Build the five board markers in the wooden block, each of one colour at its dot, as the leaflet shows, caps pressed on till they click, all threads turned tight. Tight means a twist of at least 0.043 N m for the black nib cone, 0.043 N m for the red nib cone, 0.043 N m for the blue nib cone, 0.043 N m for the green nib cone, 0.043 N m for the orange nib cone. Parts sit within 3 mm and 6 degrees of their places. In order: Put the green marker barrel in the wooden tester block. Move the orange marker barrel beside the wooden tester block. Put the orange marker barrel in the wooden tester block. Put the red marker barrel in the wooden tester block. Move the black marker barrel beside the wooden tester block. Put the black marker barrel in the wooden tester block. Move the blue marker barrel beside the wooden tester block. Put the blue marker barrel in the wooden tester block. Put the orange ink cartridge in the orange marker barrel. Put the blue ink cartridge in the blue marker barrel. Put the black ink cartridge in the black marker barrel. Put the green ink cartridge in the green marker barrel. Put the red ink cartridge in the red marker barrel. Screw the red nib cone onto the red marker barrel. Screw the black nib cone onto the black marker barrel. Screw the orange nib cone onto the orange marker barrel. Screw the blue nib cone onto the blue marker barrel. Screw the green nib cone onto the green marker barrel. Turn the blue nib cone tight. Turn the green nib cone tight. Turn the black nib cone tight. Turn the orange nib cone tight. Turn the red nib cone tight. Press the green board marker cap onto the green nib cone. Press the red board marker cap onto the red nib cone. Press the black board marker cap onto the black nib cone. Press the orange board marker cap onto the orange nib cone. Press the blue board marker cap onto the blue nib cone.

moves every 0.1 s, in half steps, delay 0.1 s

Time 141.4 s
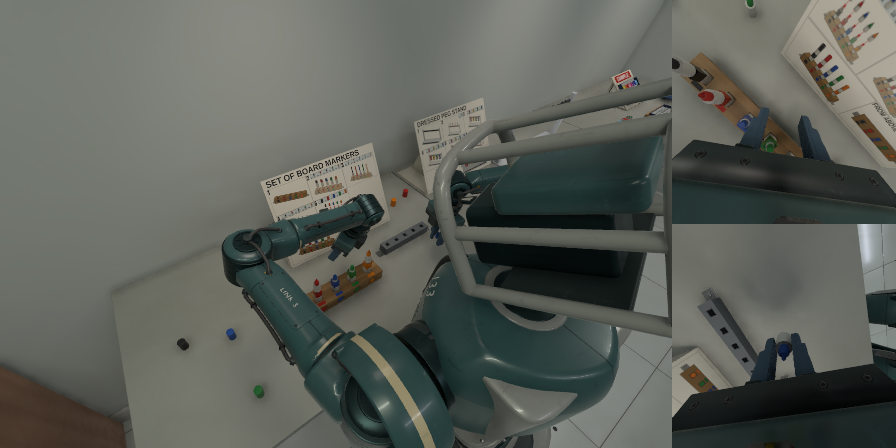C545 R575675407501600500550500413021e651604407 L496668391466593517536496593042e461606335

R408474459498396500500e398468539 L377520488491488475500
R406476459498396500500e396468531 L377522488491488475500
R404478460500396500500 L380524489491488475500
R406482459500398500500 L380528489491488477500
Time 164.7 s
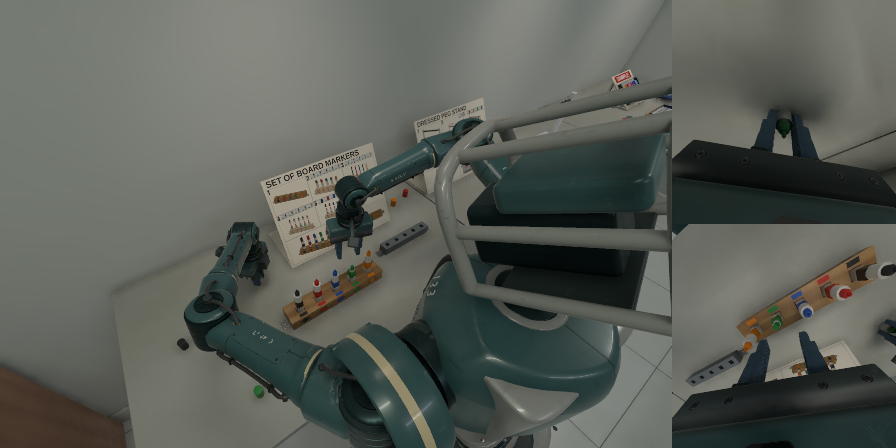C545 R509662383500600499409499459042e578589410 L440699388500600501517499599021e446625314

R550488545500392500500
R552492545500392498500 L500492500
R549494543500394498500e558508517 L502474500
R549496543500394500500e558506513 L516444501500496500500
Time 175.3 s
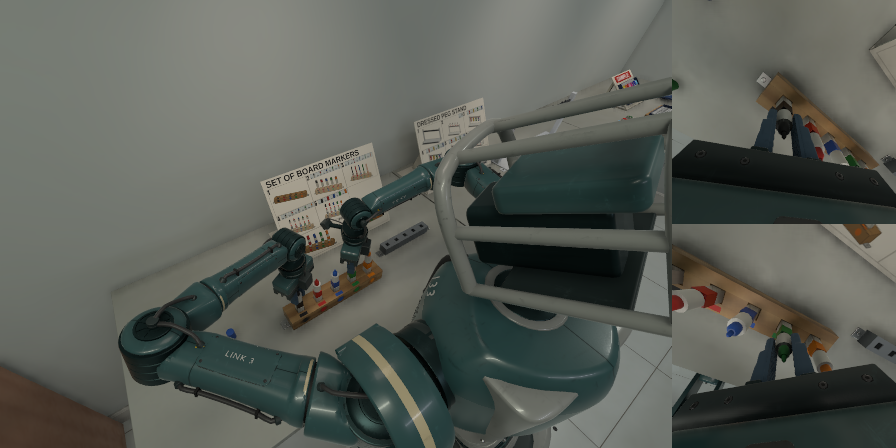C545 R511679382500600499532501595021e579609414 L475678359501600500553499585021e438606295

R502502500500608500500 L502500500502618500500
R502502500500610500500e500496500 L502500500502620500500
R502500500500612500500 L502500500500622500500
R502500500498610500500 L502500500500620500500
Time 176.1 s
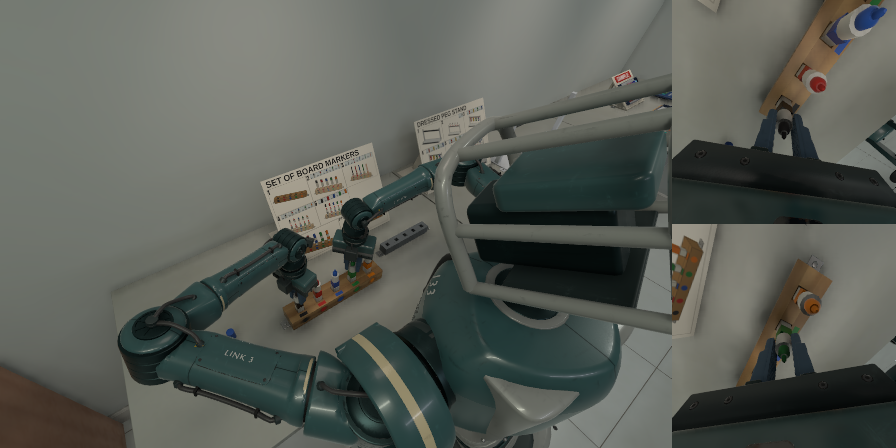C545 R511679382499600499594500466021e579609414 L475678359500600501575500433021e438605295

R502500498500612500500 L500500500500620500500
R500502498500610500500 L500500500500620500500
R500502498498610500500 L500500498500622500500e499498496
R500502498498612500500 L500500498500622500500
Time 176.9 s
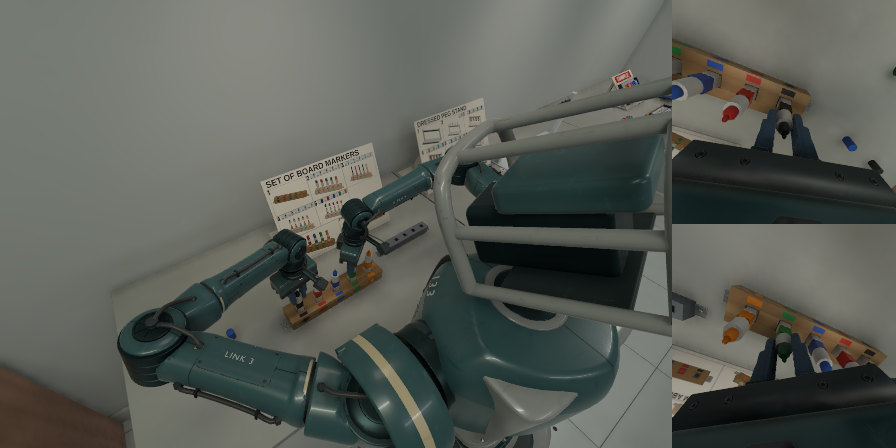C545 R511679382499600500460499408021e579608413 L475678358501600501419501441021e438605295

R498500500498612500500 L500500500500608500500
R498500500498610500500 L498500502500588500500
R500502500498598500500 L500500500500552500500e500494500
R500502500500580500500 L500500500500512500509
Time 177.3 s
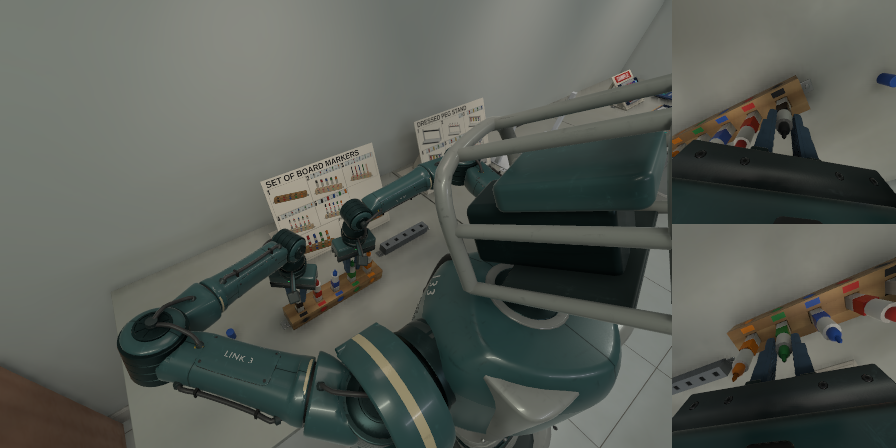C545 R511679382499600500406499466021e579608413 L475678359501600501401500513021e438606295

R500500500500548500500 L500500500500468500500
R500500500500512500509 L500500500500432500500
R500500500498470500500 L500500500498404500500
R500500500498438500500 L502500500498388500500e500494502
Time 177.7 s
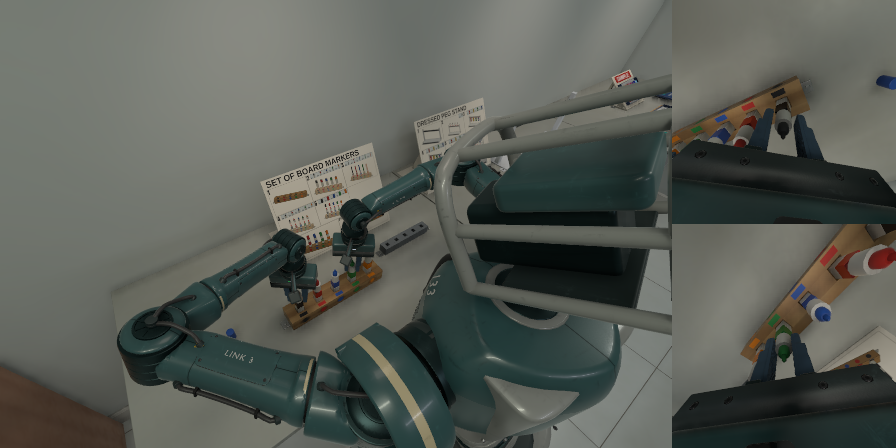C545 R511679382500600500400500502021e578608413 L475678359501600501400501497030e438605295

R500500500500412500500e500498500 L502500500500380500500
R500500500500396500500 L500500502500380500500
R500500500500390500500 L500500500500378500500
R500500502500388500500 L500500500498378500500
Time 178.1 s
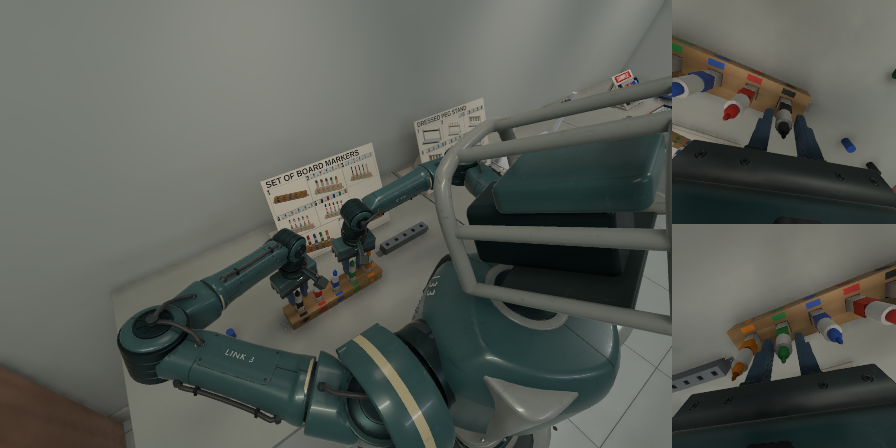C545 R511679382499600499416499446030e579608413 L475678359501600501436501423030e438605295

R500500502500390500500 L500500500500380500500e500498498
R500500500500390500500 L500500500500380500500
R500500498500388500500 L500500500500380500500
R500500500500388500500e500496500 L500500500500378500500e500500498
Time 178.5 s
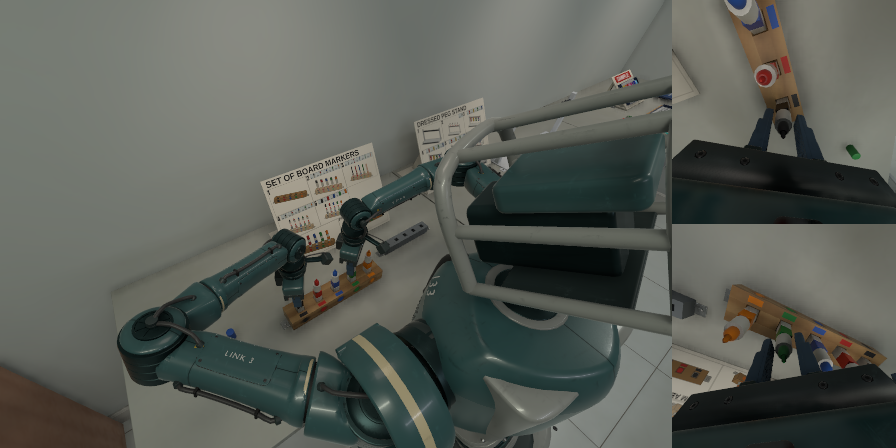C545 R511679382500600499481499402030e579609413 L475678359501600501519501402030e438605295

R500500500500390500500 L500500500500380500500
R500500500500388500500 L500500500500378500500
R500500500500388500500 L500500500500378500500e500500500
R500500500500388500500 L500500500500378500500
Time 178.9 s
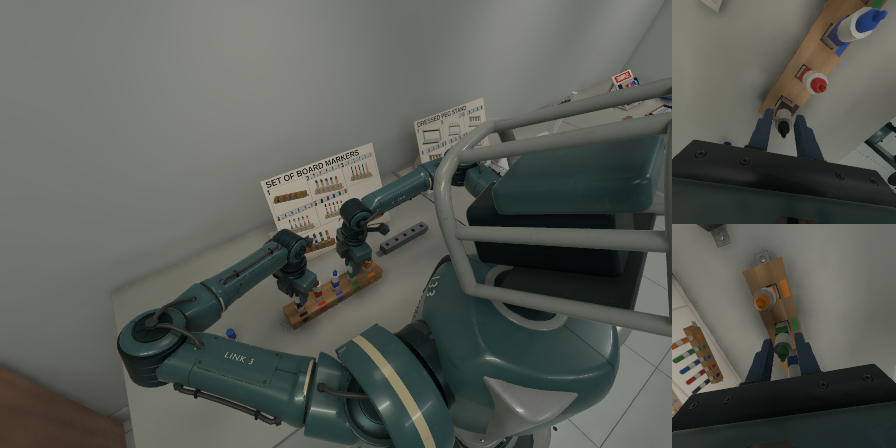C545 R511679382500600499559499419030e579609413 L475678359501600502588500453030e438606294

R500500500500390500500 L500500500500380500500e500496502
R500500500500390500500 L500500500500380498500
R500500500500388500500 L500500500500378500500
R500500500500388500500 L500502500500380500500e500502502
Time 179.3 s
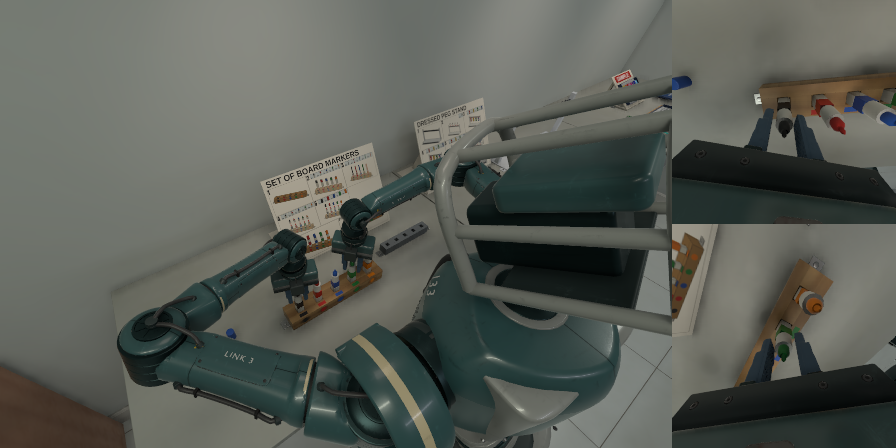C545 R511679382500600499599500488030e578609413 L475678359500600502592499539030e438605295

R500500500500388500500 L500500500500394500500
R502500500500390500500 L500500500500414500489
R500500500500390500500 L500500500500448500500
R500500500500392500500 L500500500500486500500
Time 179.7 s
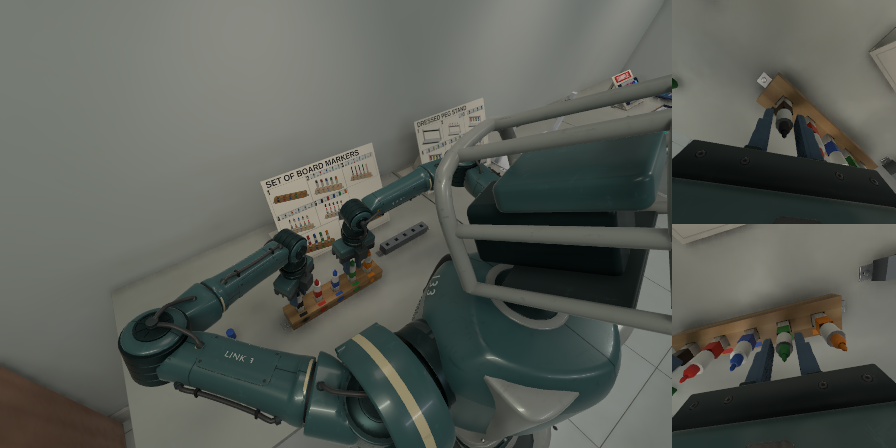C545 R511679382500600499577501564030e579609413 L475678359500600501538499592030e438606295

R500500500500402500500 L500500500500532500500e500494498
R500500500500420500489e498492498 L500500500500570500500
R500500502502454500500 L500500500500596500500
R500500500502488500500 L500500500500612500500
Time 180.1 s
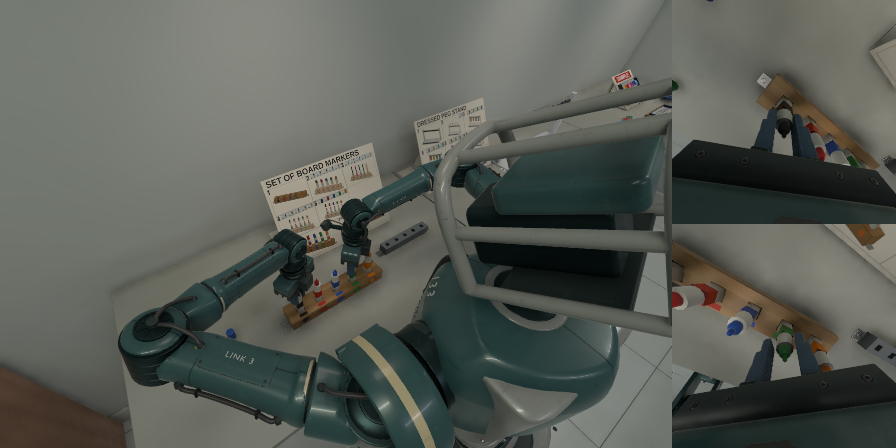C545 R511679382499600499516501599026e579609414 L475678359500600501553499585021e438606295

R500500500500528500500 L500500500500620500500e500496500
R500500500500562500500 L500500500500622500500
R500500500500590500500 L500500500500622500500
R500502500500604500500 L500500500500620498500e500498498
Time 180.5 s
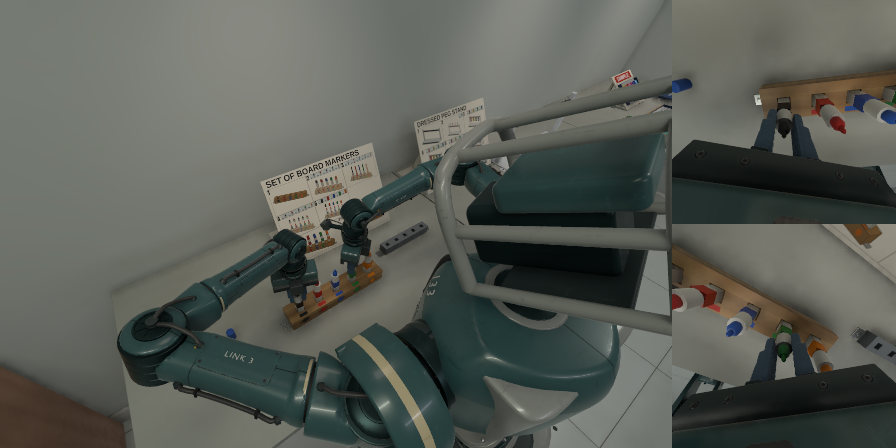C545 R511679382500600500531500595021e579608413 L475678359500600502599500515021e438605295

R500500500498612500500 L500500500500622498500
R500500500498612500500 L502500500500622500500
R500500500500610500500 L502500500500620500500e500500502
R500500500500610500500 L502500500500620500500
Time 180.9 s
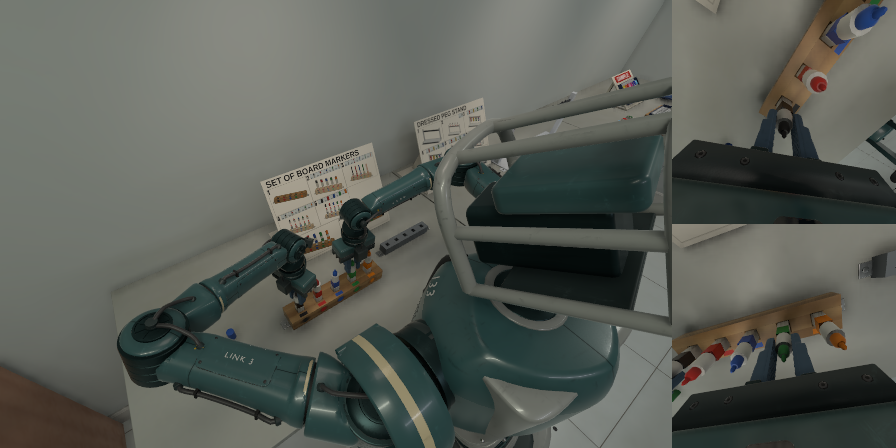C545 R511679382500600499589501545021e579609413 L475678359501600501574500433021e438606294

R500500500500612500500 L500500500500622500500e500494502
R500500500500612500500 L500500500500620500500
R502500500500610500500 L500500500500620500500
R502500500500610500500 L500500500500620500500e500500502
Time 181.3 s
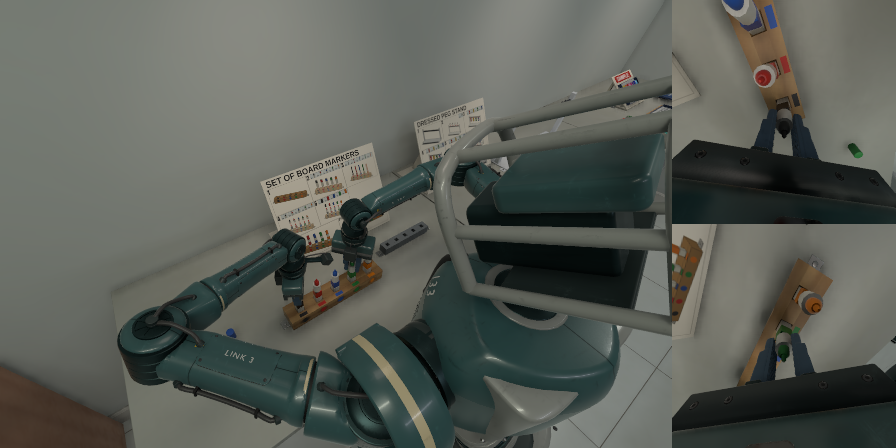C545 R511679382500600499594500465021e579608413 L475678359501600501495501400021e438605295

R500500500500610500500 L500500500500620500500
R500502498500610500500 L502500500500620500500
R500502498498612500500 L500500498500622498500e503496504
R502500500498612500500e498496498 L500500498500620498500
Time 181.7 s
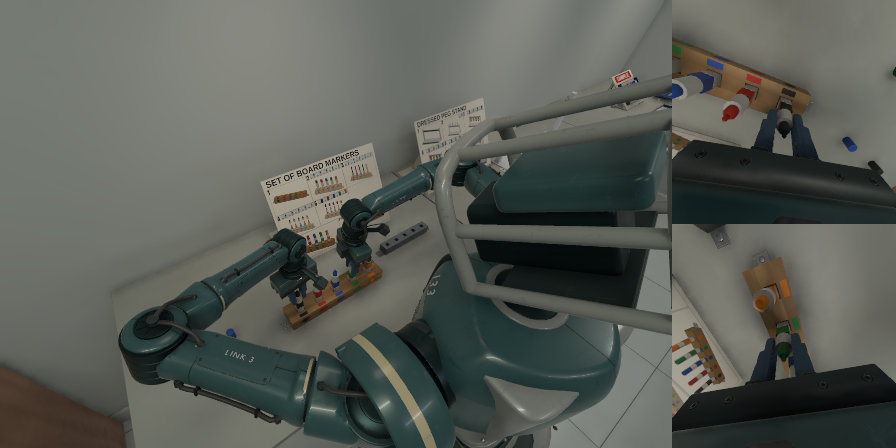C545 R511679382500600499540500408021e579609413 L475678359500600500420501440021e438606295

R502500500500610500500 L500500500500606500500
R500500498500610500500 L500500500500586500500
R500500500500610500500 L500500500500550500500
R500500500498610500500 L500500500500518500500
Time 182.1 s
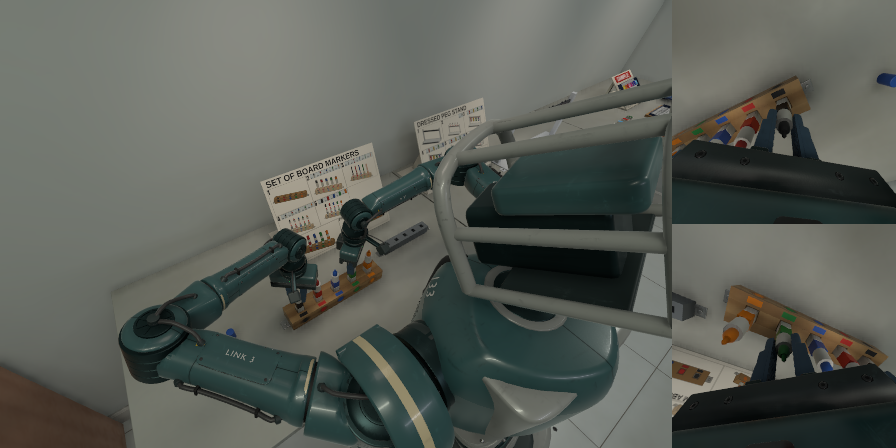C545 R511679382499600499460499408021e579608413 L475678359500600500401500513021e438605295

R500500500498610500500
R500500500500610500500
R500500500500598500500
R500500500500580500500
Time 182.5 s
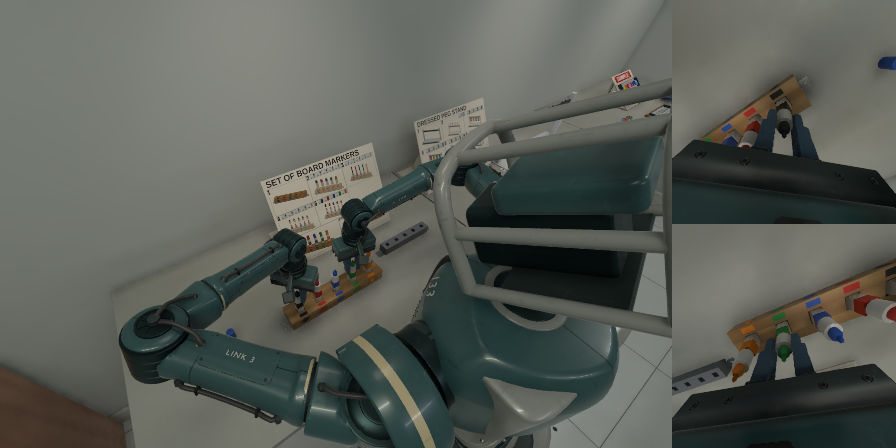C545 R511679382499600499406499466021e579608414 L475678359500600500402500521021e438605295

R500500500500546500500
R500500500500518500500
hold
hold
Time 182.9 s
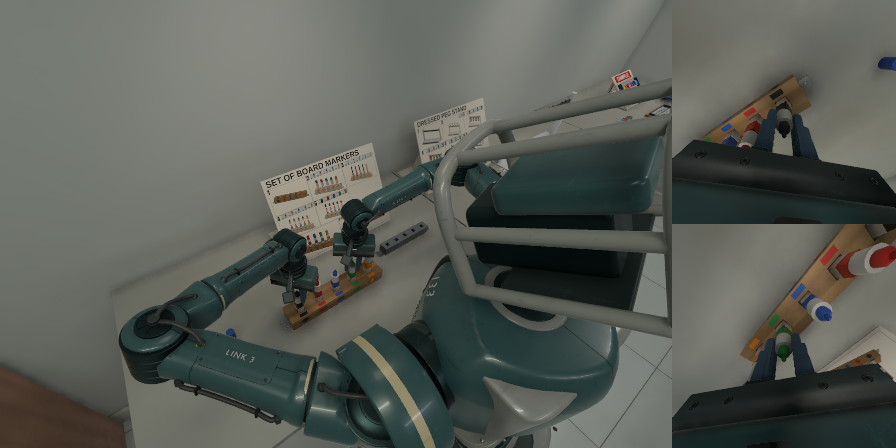C545 R511679382499600500400499503021e579609413 L475678359500600500402500521021e438605295

R500500500500468500509 L500500500500466500509
R500500500500434498500e500494500 L500500500500428500500
R500500500500408498500 L500500500500402500500
R500500500500396500500 L500500500500388500500e500498500
